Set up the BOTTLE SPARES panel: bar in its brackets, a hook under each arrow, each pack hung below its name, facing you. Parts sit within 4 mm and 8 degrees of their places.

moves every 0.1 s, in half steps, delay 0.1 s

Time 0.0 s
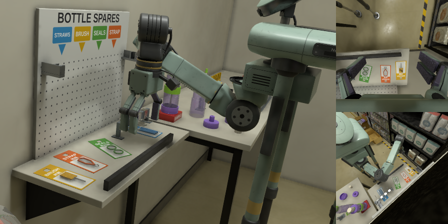C517 R488579472500600500453500412120e490544559

hold
B499502500
B497506500
B495513500
B492520500
B490526500
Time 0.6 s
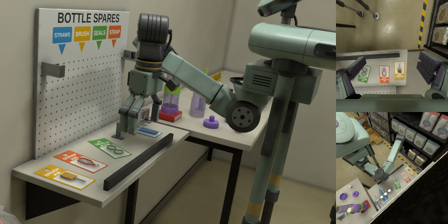C517 R488579468500600500453500412120e490544556

B487531500
B485536500
B484539500
B483541500
B483542500
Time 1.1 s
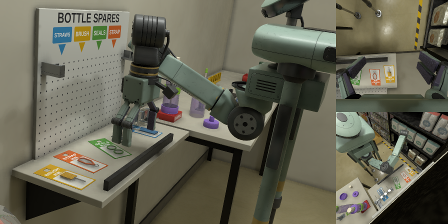C517 R486579449500600500453500412120e488544538

B483542500
B483541500
B484540500
B485537500
B487533500
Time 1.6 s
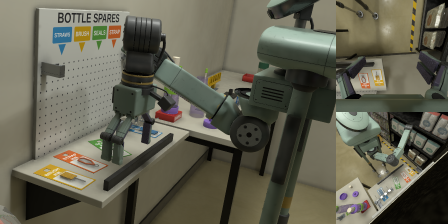C517 R483579424500600500453500412120e485544511

B489526500
B491521500
B493516500
B496509500
hold
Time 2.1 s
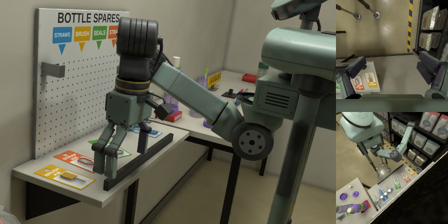C517 R482579413500600501453501412120e484544500

hold
hold
hold
hold
hold
R501504515498506501460
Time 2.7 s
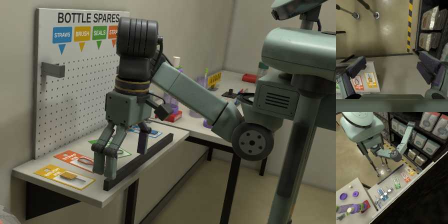C517 R482579413500600500453500412120e484544500

R504508535497514499460
R506516568493526498460
R509522595490536495460
R510526614490544495460
R512528619490548495460
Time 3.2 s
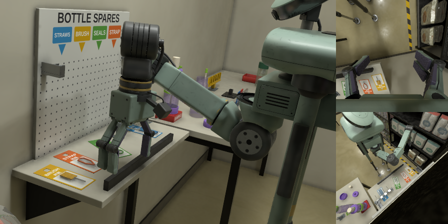C517 R484583429501600494436496424098e490548522

R512530621490550495460
R512530626487550494460
R511528624487548494467
R510530626489550493500
R511528624490548495500
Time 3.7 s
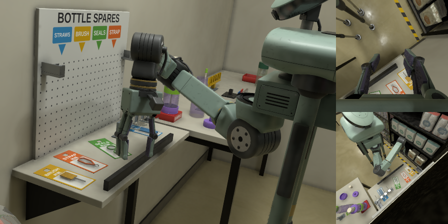C517 R487591461500598482409492459052e515562556

R510530626490550495500
R511530624490548495500
R510530622490548495500
R510528622490548495500e649536535
R509528623490548495500e648524520
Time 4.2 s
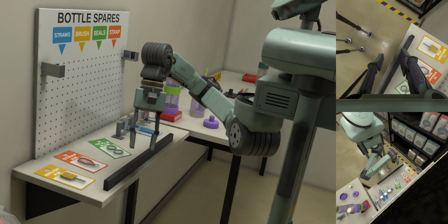C517 R490598490494596474400494499042e544577571

R510528620490548495500e633528509
R510526609492542495500e602538499
R506518581494532496500
R503512550497520497500
R500506523
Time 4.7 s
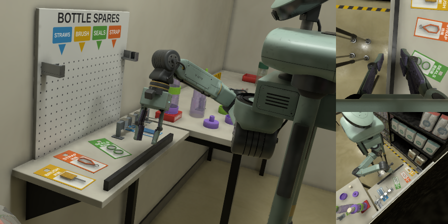C517 R492604518487594468407500537042e574585573

hold
hold
hold
R500520500
R499542498
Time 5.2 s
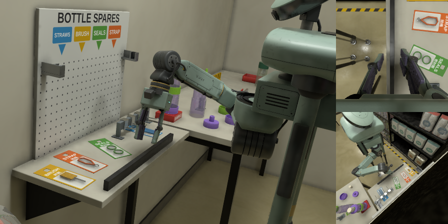C517 R493605521486594469409500541042e576587572

R499554498
R500552500
R500546500
R500536500
R500522500
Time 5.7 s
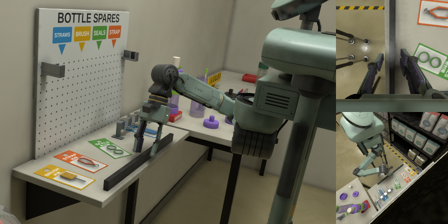C517 R492618521487594468409500540042e579595571

hold
hold
R502500499501500502460
R502500499501500502460
R500500500500500500460
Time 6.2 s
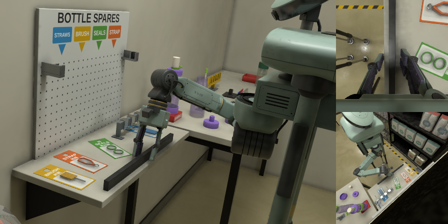C517 R493620521486594469409500541042e579595571

R500500500500500500463
R500500500
hold
hold
hold
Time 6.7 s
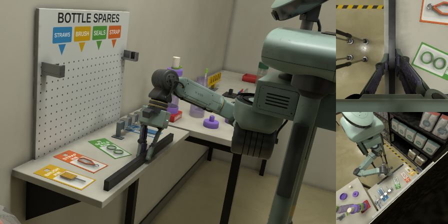C517 R493620521486594469409499541015e580595571

hold
hold
R500494500e497494499
R500482500e497480499
R500464500e500464500
R500454500e498454501
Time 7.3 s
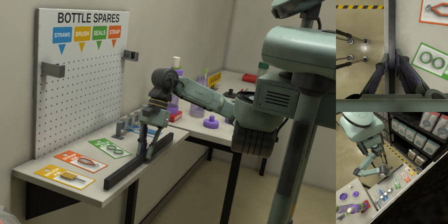C517 R493617521486594469409500541015e579592571

R501448502e498452501
R500456500e498456501
R500472500e499470498
hold
hold
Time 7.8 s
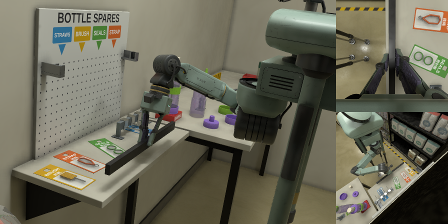C517 R492608521486594469409499541015e579583571

hold
hold
hold
R492480507501500502500
R481460518502500506500
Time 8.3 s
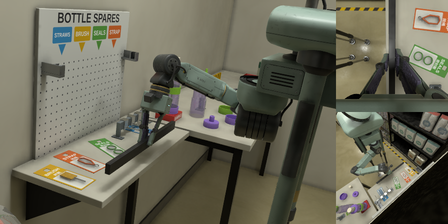C517 R492607521486594469409499541015e579583571

R462430531503500509500
R451406539505500513500
R442390547505500515500
R441388547506500517500
R441388547506500517500
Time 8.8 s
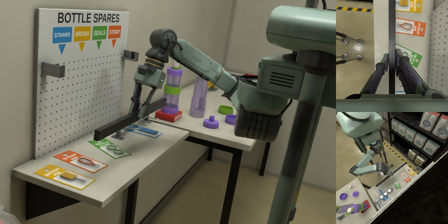C517 R481586530477593472409489540015e572572573

R439386548506502517500
R441388547506502517500
R441388549508502516500
R441388549508500516500
R444396544506500517500
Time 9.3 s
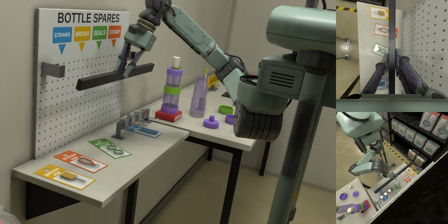C517 R466557543464591478412474539015e561556572

R457418535505502513500
R472446523503502509500
R485474512
hold
hold
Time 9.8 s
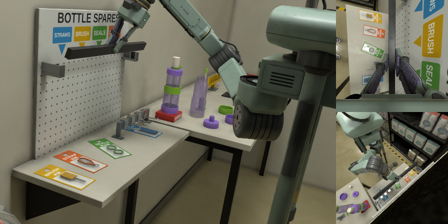C517 R457541549457588480414466538015e553545569

hold
hold
hold
R489500506
R477502513501500502500
R471506515
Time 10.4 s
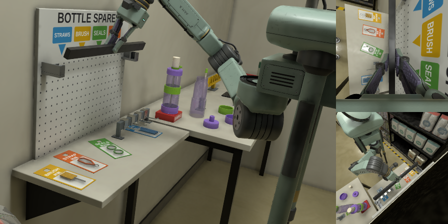C517 R455542551456588480414466538015e552545569

R473508512
R479508508
R487508505
R494508502
R498508501
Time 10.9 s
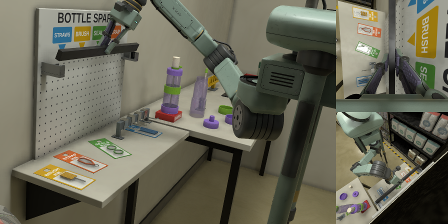C517 R450544553456588480414466538015e549546569

R501508502499500498500
R503506501497500497500
R503504501
R503502501499500498500
R503502501504500499500
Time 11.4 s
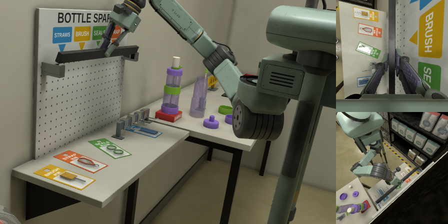C517 R450546553457588479414467539015e549547569

R501502502
R500502500500500494500
R500500500496500489500
R498500501492500484500e481474488
R498500501491500480500e481462483
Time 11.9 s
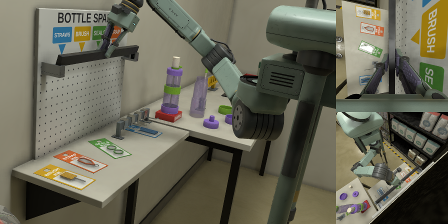C517 R450547553464591478412475539015e546544568

R498502501492500477500
R498504501492500477500
R498508501492500477500
R498508501491500480500
R498508501495500487500
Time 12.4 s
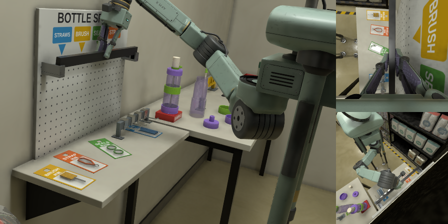C517 R449548554481594471409494540015e538539564

R500510500497500491500
R500510500e499498498
R500512500e506494500
R500510500e511492500
R500508500e511492500
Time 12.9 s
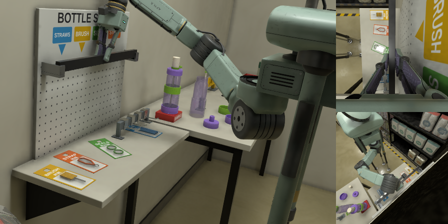C517 R449552554486594469409500540015e536538562

R500506500
R500504500
hold
hold
R500504500500500500510
R500504500500500500507
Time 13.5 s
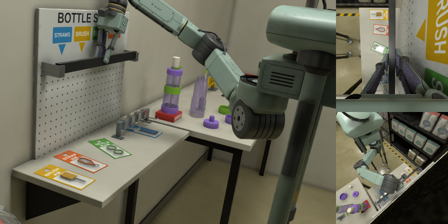C517 R449552554486594468408500540015e537537563

hold
hold
R500488500500500500506
R502470499
R508454497
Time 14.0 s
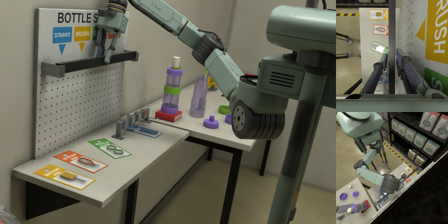C517 R449550554486594468408500540027e536536562

R515448495
R522460490497502499500
R530478489495506498500
R540498487483512495500
R548506485465522492500
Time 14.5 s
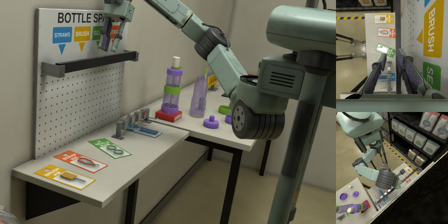C517 R455542551486592465410503544028e540533562

R550510484451534488500
R546516485441542485500
R538520488437546485500
R530522493437548485500e579574529
R525524499439552484500
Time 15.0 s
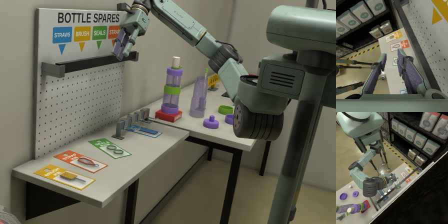C517 R465546548477572434430535562028e553546569

R521526505442554481500
R521526510444554480500
R517530513444554480500
R516534515444554480500
R513538517444556480500
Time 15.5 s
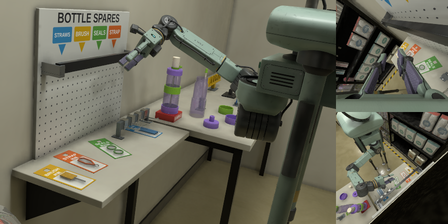C517 R471553549451540423470576558028e577564572

R506540517447554483500e599554473
R500542517450554484500
R492546520448556487500
R487548522447558489500
R481548524448560491500
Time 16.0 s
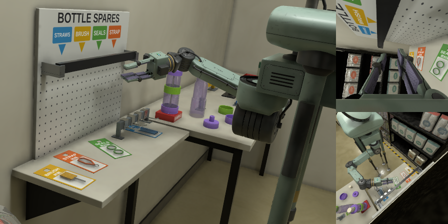C517 R471564554419515443503598521028e601578565

R477546525449558493500
R477546530449560493500
R477544536448558491500
R480544539447558489500
R483546542446558488500
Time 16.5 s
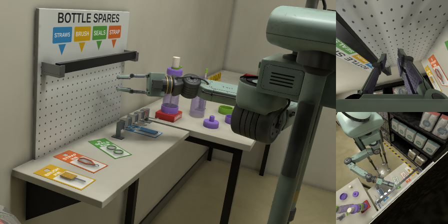C517 R464577563400504491507593465028e615574557

R491546544446556486500
R498544546443552485500
R502542542440552481500
R509538535442548481500
R516534526440546481500e452396492
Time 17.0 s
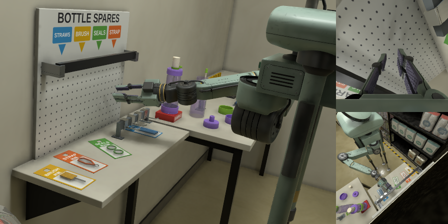C517 R464588573408524531491563423028e607546559

R521530518437546480500e465426492
R527528505437542480500e480456492
R534530488435538479500e493480494
R545538477439532478500e508506497
R555548469444522476500e524532502
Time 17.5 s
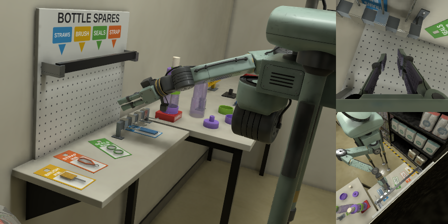C517 R473596573429559537466518407028e604537557

R553552470456512478500e528552507
R541544479470504483500e523544504
R523528487486500490500e513524502
R511512496494498496500
hold
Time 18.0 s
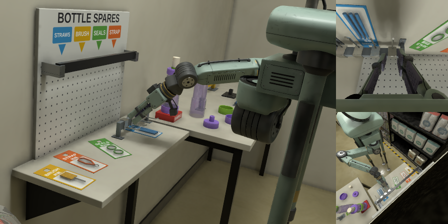C517 R481605568439575525463501407028e608545558

hold
hold
R494516500500502500500
R490532502500504500500
R488544502500506500500
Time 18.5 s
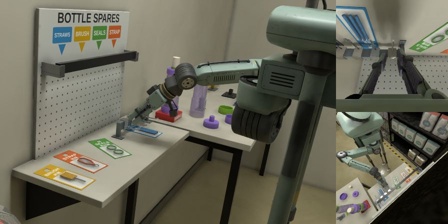C517 R481608569439575525462500408028e607547559

R490546502
R492540501e490522512
R496532501500502500472
R501518502
R500506500
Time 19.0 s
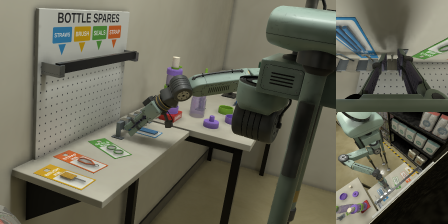C517 R479617569440575527460500409024e604552562

hold
hold
hold
hold
hold
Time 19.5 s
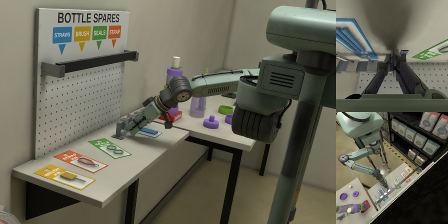C517 R479617569440575527459500409003e604553562

R500496500
R500482500
R499462498
R497430491e502452487
R491406480e494434483
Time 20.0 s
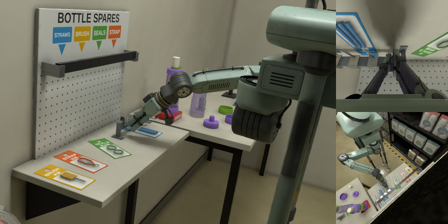C517 R479612569440575527459500409003e604551562

R477404455e479450495
R465412432e460478513
R455418418e440490522
R455420417e428490524
R456424416e420486521
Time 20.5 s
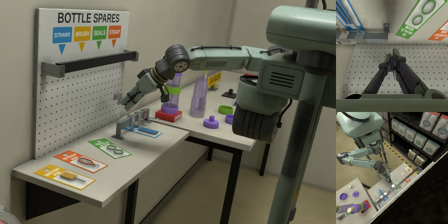C517 R470586551440575527459501409003e593540563

R456424416e413486519
R456420414497498499500e398492518
R455420417e393486511
R455422417e384488504
R456422414e373492495
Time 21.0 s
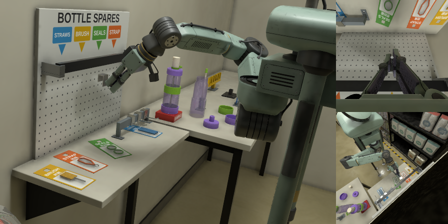C517 R459566530440576526460500408003e567536567

R456424416e372494487
R459428423e384482474
R469442439e419474472
R481462460
R491482482500500500500
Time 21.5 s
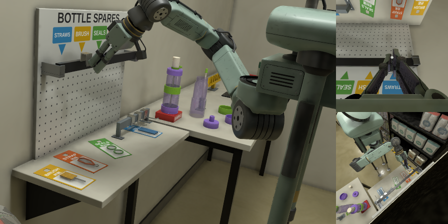C517 R450550512441576526460500408003e542531562

hold
hold
hold
R486502507
R471504515
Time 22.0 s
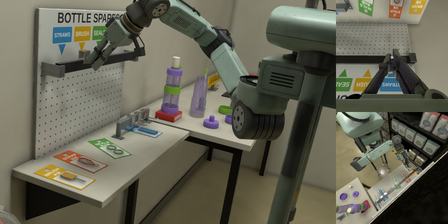C517 R449549512441576526460500408003e541531561

R464506517
R467506514501500502500
R480508509
R492514503
R498520501
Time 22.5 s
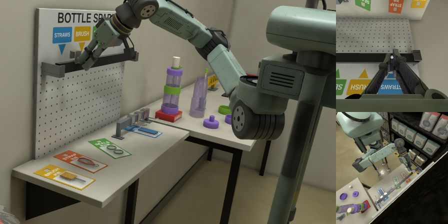C517 R442551515440576526460500408003e538533561

R498528501e504506505
R500530500
R501526502
R500518500
R500506500
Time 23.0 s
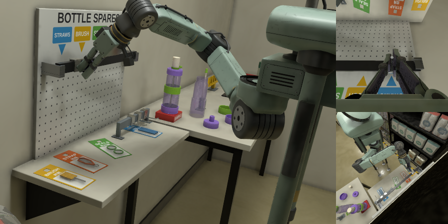C517 R442557515440576526460500408003e539535562

hold
R500502500500500500500
R500502500500500500510
R500502500500500500508
R500500500
hold
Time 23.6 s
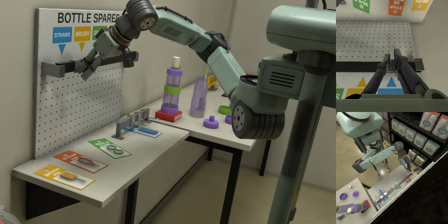C517 R442558515440575526460500408013e539535562

R504498499500500500512
R517498494
R537498484
R564498477e529492502
R583502476e543494508
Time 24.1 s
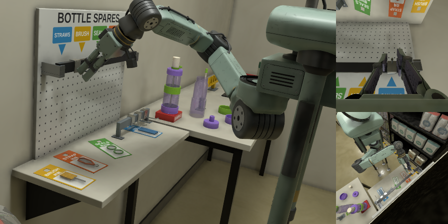C517 R448557513440575526460500408026e542534563

R575516502
R560534536
R546554573
R541564594e597582533
R539568601e607588525
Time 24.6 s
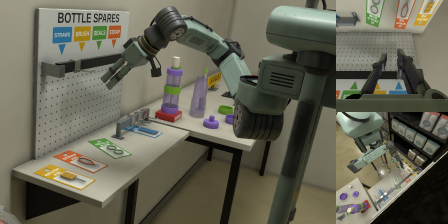C517 R464565520440575526460500408026e561547570

R539566601e607586512
R538566599500502500500e603588503
R538566597e595584491
R538566597
R537568601
